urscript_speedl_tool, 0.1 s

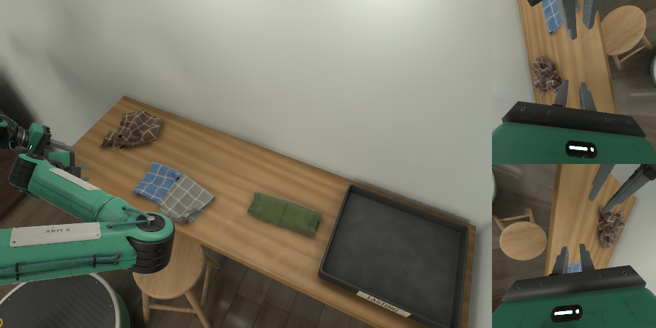R -485 833 583, 16 81 56, -2 -56 83, 23. L -561 833 660, 63 75 23, -60 65 -47, 23. Base. Camera 927, 0 80 60, 100 0 0

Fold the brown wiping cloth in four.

speedl(in_tool([0.007, 0.016, 0.007, 0.03, 0.07, -0.23]), a=5) # right
rq_move(202) # right
speedl(in_tool([-0.086, -0.036, -0.019, -0.15, -0.15, -0.25]), a=5) # left
rq_move(202) # left
set_base([0.000, 0.000, 0.00])
